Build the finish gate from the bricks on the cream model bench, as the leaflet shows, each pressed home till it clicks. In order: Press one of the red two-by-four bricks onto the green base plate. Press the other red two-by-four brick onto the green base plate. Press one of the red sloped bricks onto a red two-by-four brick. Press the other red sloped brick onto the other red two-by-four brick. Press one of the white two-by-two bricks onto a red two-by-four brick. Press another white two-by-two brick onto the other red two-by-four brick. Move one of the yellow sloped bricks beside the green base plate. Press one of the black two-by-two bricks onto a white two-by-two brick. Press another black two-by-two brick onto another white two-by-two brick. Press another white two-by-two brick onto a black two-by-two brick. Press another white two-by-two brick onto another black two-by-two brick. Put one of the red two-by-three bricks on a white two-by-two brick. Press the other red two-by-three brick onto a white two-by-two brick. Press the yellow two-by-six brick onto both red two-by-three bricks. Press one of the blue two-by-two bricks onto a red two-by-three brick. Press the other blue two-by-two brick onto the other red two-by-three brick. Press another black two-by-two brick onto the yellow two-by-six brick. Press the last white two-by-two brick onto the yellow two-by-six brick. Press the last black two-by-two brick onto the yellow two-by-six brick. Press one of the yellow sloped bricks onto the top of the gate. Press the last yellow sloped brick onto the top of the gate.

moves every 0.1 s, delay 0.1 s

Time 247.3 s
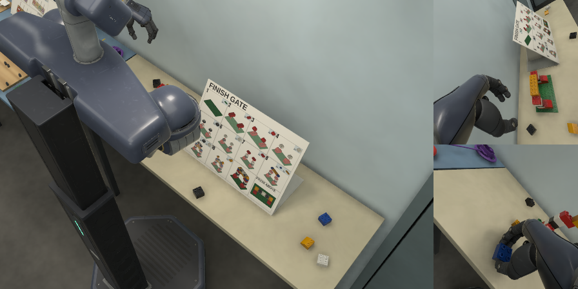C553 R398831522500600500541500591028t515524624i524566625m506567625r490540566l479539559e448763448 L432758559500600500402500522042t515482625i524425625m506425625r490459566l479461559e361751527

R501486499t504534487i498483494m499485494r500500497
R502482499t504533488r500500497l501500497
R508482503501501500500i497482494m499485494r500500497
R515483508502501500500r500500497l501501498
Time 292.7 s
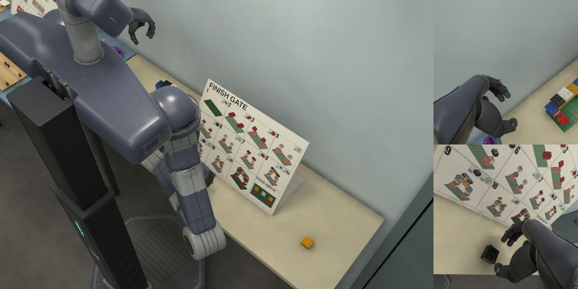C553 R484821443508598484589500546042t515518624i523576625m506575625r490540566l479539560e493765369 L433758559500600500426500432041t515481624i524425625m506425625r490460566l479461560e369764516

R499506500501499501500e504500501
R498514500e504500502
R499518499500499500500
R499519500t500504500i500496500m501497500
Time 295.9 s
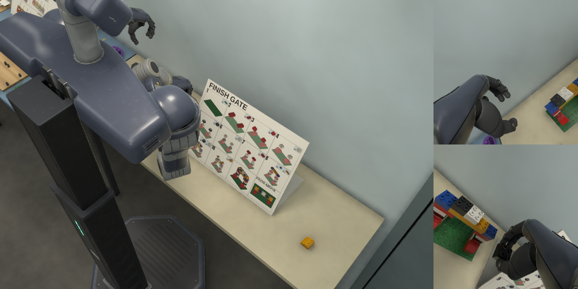C553 R466794520512598487566501575025t515526624i523566625m506567624r490543556l478542551e466773439 L433758559500600500426500432041t515481624i524425625m506425625r490460566l479461560e369764516

R497508529502497500500
R498507520502497500500
R499505510
hold
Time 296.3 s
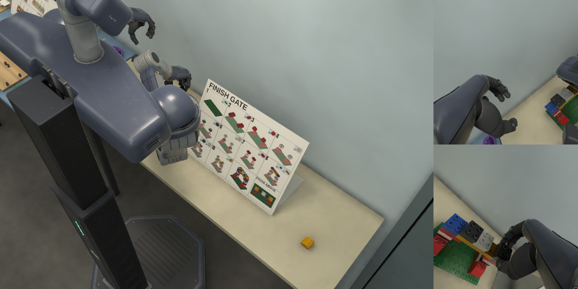C553 R465797532513599489562500579025t515526624i523566625m506567624r490543556l478542551e465770445 L433758559500600500426500432041t515481624i524425625m506425625r490460566l479461560e369764516

hold
hold
hold
hold
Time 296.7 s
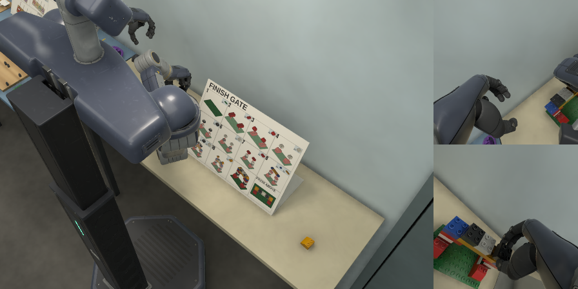C553 R465798533513599490562500579025t515526624i523566625m506567624r490543556l478542551e465771445 L433758559500600500426500432041t515481624i524425625m506425625r490460566l479461560e369764516

Rt502531489
R500499498
hold
hold
R499503500502501502500
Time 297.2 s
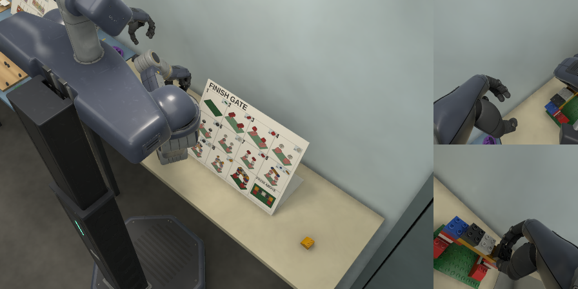C553 R465798532513599490562500579025t513526624i523566625m506567624r490543556l478542551e465771445 L433758559500600500426500432041t515481624i524425625m506425625r490460566l479461560e369764516

R497505501504501504500
R496505501503500503500
R497504501
R500502502
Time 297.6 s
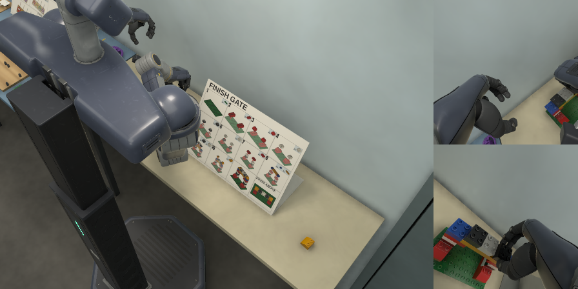C553 R464800533509599493563500578025t513526624i523566625m506567624r490543556l478542551e466771444 L433758559500600500426500432041t515481624i524425625m506425625r490460566l479461560e369764516

R502500502
R501501499
R498500496
R499500498
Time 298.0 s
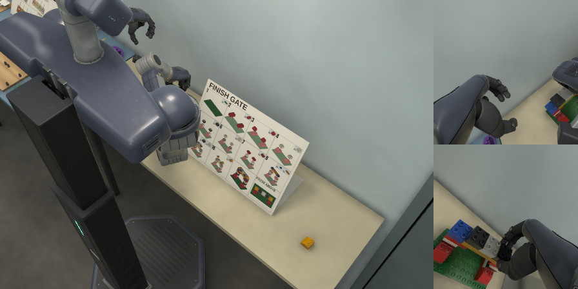C553 R464800534509599494563499578025t513526624i523566625m506567624r490543556l478542551e466771444 L433758559500600500426500432041t515481624i524425625m506425625r490460566l479461560e369764516

R501500501
R501500500
R499501497
Rt505532488i499484495
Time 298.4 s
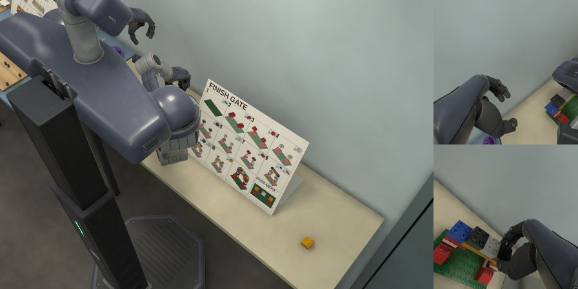C553 R464800534509599494562499578025t513526624i523566625m506567624r490543556l478542551e466771444 L433758559500600500426500432041t515481624i524425625m506425625r490460566l479461560e369764516

R500502498
R501506498
R501509498
R501509498
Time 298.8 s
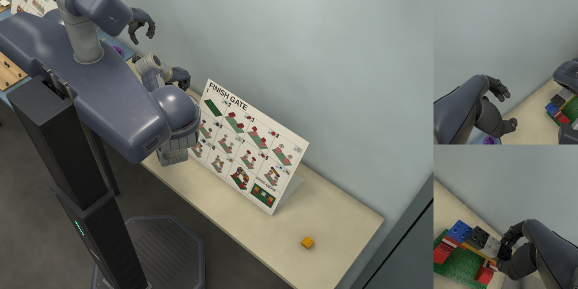C553 R464801534509599494562499578025t514526624i524566625m506567624r490543556l478542551e466771444 L433758559500600500426500432041t515481624i524425625m506425625r490460566l479461560e369764516

hold
hold
R500509498
R500511498t504524492i498488496m500489496
R500507498t501509498i499496499m500496499
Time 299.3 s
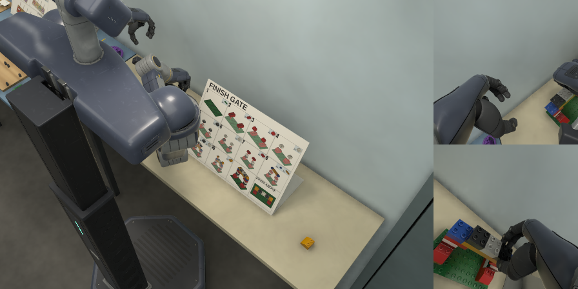C553 R464802534509599495563498578025t513525624i524565625m506566624r490543556l478542551e466771444 L433758559500600500426500432041t515481624i524425625m506425625r490460566l479461560e369764516

R501503498t500499500i500501500m500501500
R500500498t500498500i500502500m500502500
R500498498t500498500i500503500m500503500
R500493497t500497500i500504500m500504500
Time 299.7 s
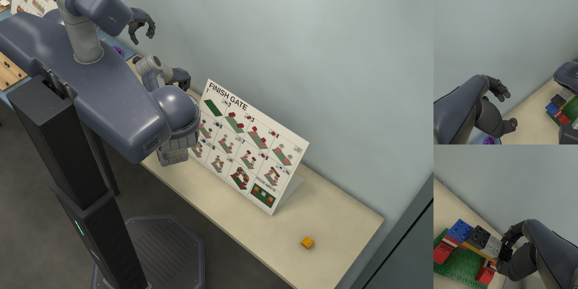C553 R464801534509599493562500578031t513522624i524568625m506569624r490543556l478542551e466771444 L433758560500600500426500432041t515481624i524425625m506425625r490460566l479461560e369764516

R500489497t501494500i500507500m500507501r500498504l500498504
R500485498t502496500m500505501r500499503l500499503
R499481500501499500500i500504500r500498506l501498505
R496483502501493500500m500501500r500499504l501500503
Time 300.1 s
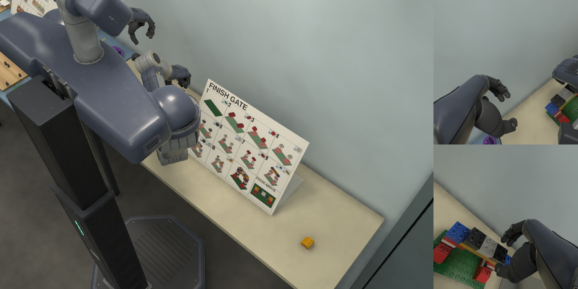C553 R464795534509599494562499578042t515518624i524575625m506575625r490542560l478540554e465771445 L433758559500600500426500432041t515481624i524425625m506425625r490460566l479461560e369764516

R491487504501486500500r500500504l500500503
R487489505501483501500r500500502l500500502
R484491506502482501500r500500502
R480493507502482501500r500500502l500500501
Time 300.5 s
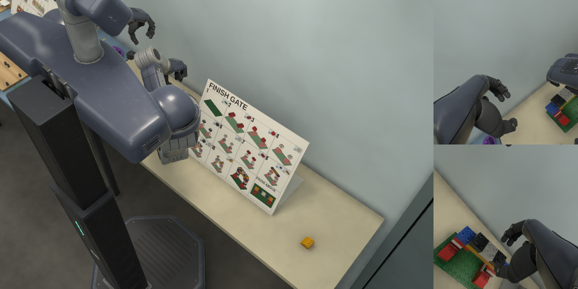C553 R458790537509600498541498591043t515518624i524575625m506575625r490541564l478540558e466771445 L433758559500600500426500432041t515481624i524425625m506425625r490460566l479461560e369764516

R477497507501482501500r500500502l500500501
R475500506501482501500r500499501
R474503505502482501500r500499501
R473506504501482502500
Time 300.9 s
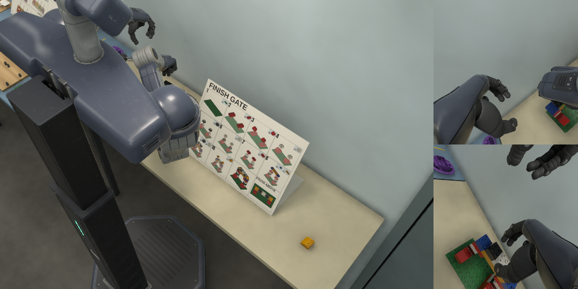C553 R449790540509600501518497598043t515518624i524575625m506575625r490541566l478540559e466770446 L433758559500600500426500432041t515481624i524425625m506425625r490460566l479461560e369764516

R472510503500482502500l501499501
R472513503500482502500
R472515502500483502500
R473517500500483502500
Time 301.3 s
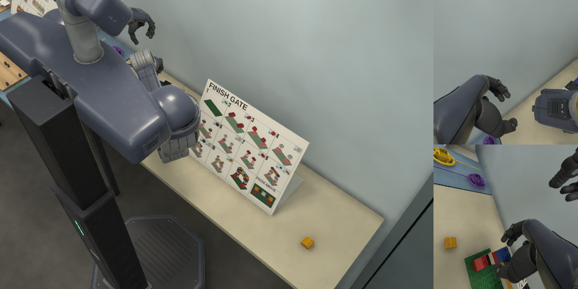C553 R434796542505600503487498599043t515518624i524575625m506575625r490540566l479539560e466770447 L433758559500600500426500432041t515481624i524425625m506425625r490460566l479461560e369764516

R473519499499482501500
R474521499499482501500
R475522499499482502500
R477523499499483502500
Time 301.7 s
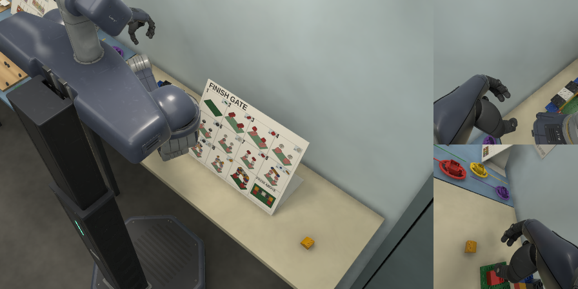C553 R424804542503600502464499593043t515518624i524575625m506575625r490540566l479539560e466769448 L433758559500600500426500432041t515481624i524425625m506425625r490460566l479461560e369764516

R479524498499483501500
R482524498499482501500
R485523498499482502500
R490522498499484501500
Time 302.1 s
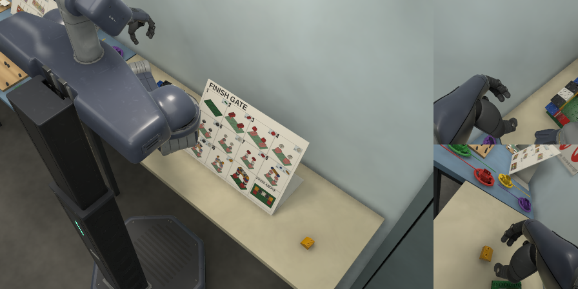C553 R414817542501600500437500578043t515518624i524575625m506575625r490540566l479539560e464766453 L433758559500600500426500432041t515481624i524425625m506425625r490460566l479461560e369764516

R494518498499487501500
R498509499500492501500
R500502499
hold
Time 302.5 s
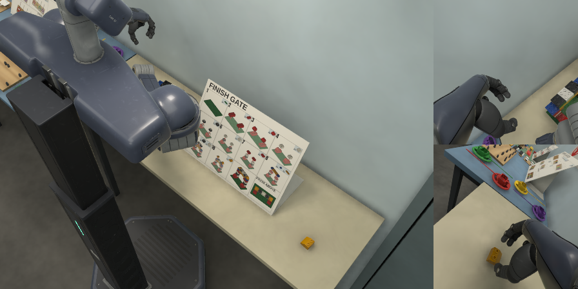C553 R412822542500600500427501569043t515518624i524575625m506575625r490540566l479539560e464764455 L433758559500600500426500432041t515481624i524425625m506425625r490460566l479461560e369764516

R500499498
R500500498
R500506498
R500512497
R500517497
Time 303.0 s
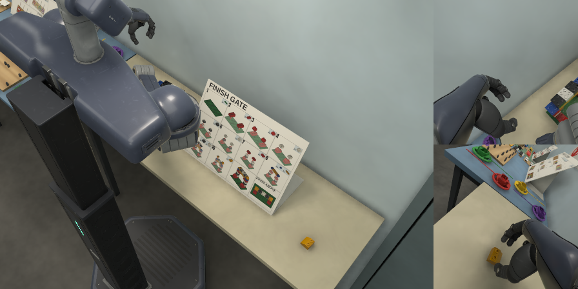C553 R412824542500600500428500569043t515518624i524575625m506575625r490540566l479539560e464764455 L433758559500600500426500432041t515481624i524425625m506425625r490460566l479461560e369764516

R500519498t500504500i500497500m500496500
R500515499t500505500i500496500
R501509499i500496500m500495500
R500505498t500504500i500496500m500495500
